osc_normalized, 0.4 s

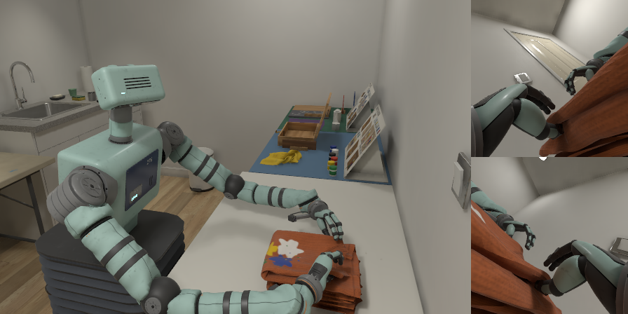R 683 -80 102, 41 71 -58, 29 50 82, 28, tips 13 19 105, 17 59 106, 3 61 105. L 682 49 105, 41 -71 -57, -28 49 -82, 29, tips 12 -18 105, 17 -59 106, 4 -59 106. Base. Camera 662 -855 690, -26 90 -35, 96 27 -3

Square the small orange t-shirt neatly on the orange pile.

[0.000, 0.001, -0.010, 0.000, 0.000, 0.000, 0.71, 0.001, 0.033, 0.000, 0.000, -0.055, 0.001, 0.000, -0.038, 0.000, 0.000, 0.000, -0.010, 0.000, 0.000, 0.000, 0.69, 0.000, -0.032, 0.000, 0.000, 0.045, 0.000, 0.000, 0.045, 0.000, 0.000, 0.000, 0.000]
